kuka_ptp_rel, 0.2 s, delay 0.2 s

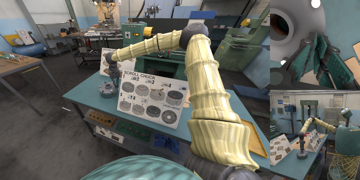R joints 121 29 54 97 -64 -70 -125, 775 -97 86, 0 0 -100, -2 -100 0, 7. Torso joints 556. Base. Head -20 40. Camera 130 -30 554, 72 -27 -64, -35 -94 0

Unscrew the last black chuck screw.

PTP_REL {A1 0.50, A2 -0.42, A3 -0.77, A4 -0.10, A5 0.54, A6 0.30, A7 4.92}
GRIP(16.7)
